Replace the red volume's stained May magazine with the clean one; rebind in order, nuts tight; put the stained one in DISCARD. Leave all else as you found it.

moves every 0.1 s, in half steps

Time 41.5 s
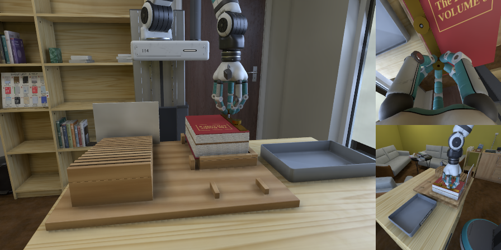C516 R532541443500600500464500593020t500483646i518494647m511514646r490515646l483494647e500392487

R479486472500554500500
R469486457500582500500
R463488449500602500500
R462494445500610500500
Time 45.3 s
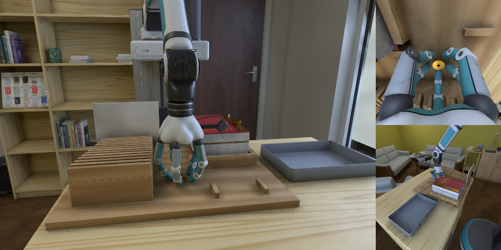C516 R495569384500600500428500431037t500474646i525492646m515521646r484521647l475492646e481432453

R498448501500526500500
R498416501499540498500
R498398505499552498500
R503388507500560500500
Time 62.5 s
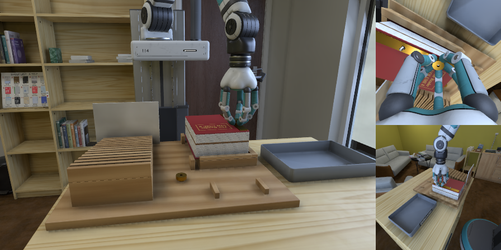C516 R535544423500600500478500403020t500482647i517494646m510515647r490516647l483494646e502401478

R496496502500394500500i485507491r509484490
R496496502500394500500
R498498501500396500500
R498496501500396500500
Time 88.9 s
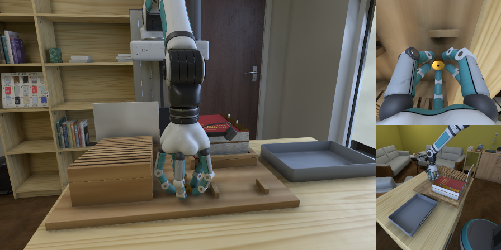C516 R497569370500600500427500431037t500473646i525492646m515522647r484522647l475492647e482445451

R498448501t500493500i507498500m505506500r496505500l492498500
R499426503t500490500i510497500m506508500r494508500l490497500
R498416505t500489500i511496500m507509500r493509500l489496500
R500410504t500489500i512496500m507510500r493510500l489496500
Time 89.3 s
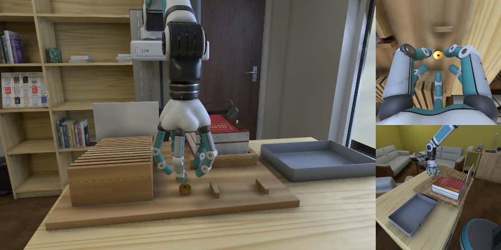C516 R497557370500600500427500431052t500465646i532489646m520528647r480527647l468490647e481434453

R501412511500502500500t500489500i512496500m507510500r493510500l488496500
R509430540500510500500t500489500i512496500m507510500r493510500l488496500
R521450570500520500500t500489500i511497500m507510500r493510500l488496500
R529474592500526500500t500489500i511497500m507510500r493510500l489496500
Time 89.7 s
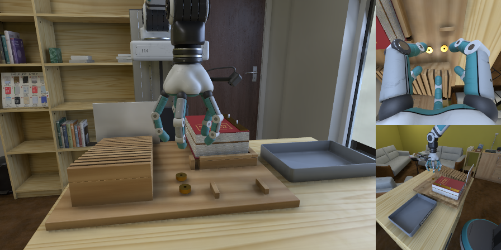C516 R500540378500600500422499437084t500450646i548484647m529540647r471540647l452485647e482417459

R529490603500530500500t500488500i511496500m507510500r493510500l489496500
R532498609501530502500t500488500i512496500m507510500r493510500l489496500
R531498607501530502500t500488500i512496500m507510500r493510500l488496500
R531500607502530499500t500489500i512496500m507509500r493510500l488496500
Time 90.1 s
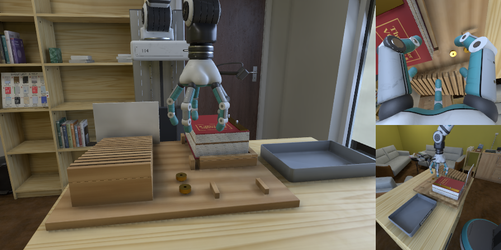C516 R507539401498600499410498457113t500435647i561480647m537552647r462552647l439480647e486403470

R531498607502530499500t500489500i511496500m507509500r493509500l488497500
R530498605501530502500t500489500i511497500m507509500r493509500l489497500
R530498599501528502500t500489500i511497500m507510500r493509500l489497500
R523498580500524500500t500489500i511497500m507510500r493509500l489496500
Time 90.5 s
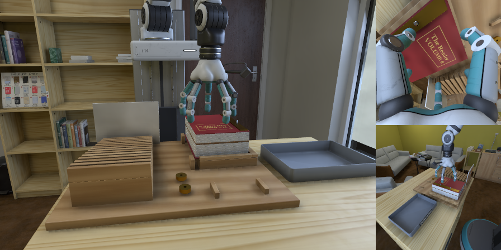C516 R514539424498600500403498478141t500421647i575476647m546563647r454563647l425476647e491394479

R514498555500516500500t500491500i511496499m507509499r493509499l489496499
R506498528502508499500t500493500
hold
Ri501500500m501501500
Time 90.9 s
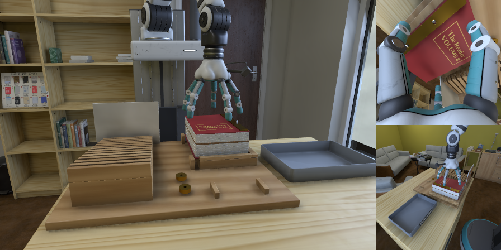C516 R517539431498600500401498486158t500411647i586472646m553572646r447572646l414472646e492392482

R496500502
Rr500501500
Rt500495497i504499498m503504498r497504498l496499498
Rt500486492i513496493m508511493r492512493l487496493
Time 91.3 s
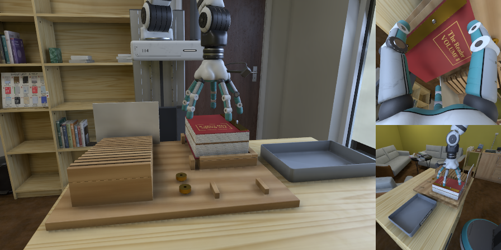C516 R517539431498600500401498486158t500410647i586472646m553573646r447573646l414472646e492392482

Rt500478486i522493487m513518487r487518487l478493487
Rt500478483i522492484m514519484r486519484l478493484
Ri516495488l485495488
Ri508497493
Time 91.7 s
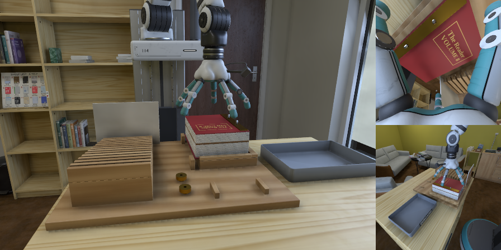C516 R517539431498600500401498486158t500385629i609464631m568593632r432593631l391465632e492392482

hold
hold
R499516503
R499536503499500498500
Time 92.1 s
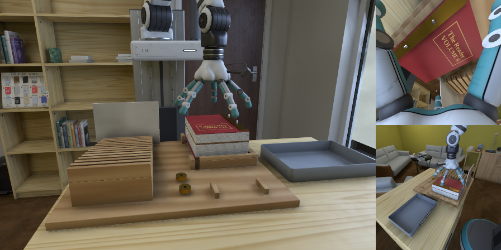C516 R517540431498600500401498486158t500383627i612463629m570595629r430595629l389464630e493393481

R496546502
R496546502499500498500
R496538502
R496526502
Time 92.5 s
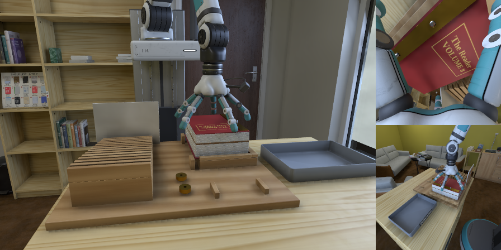C516 R516551431499600500401499486158t500383627i612463629m570595629r430595629l389464630e495399476

R498512501
R499504503
Rl499500500
hold
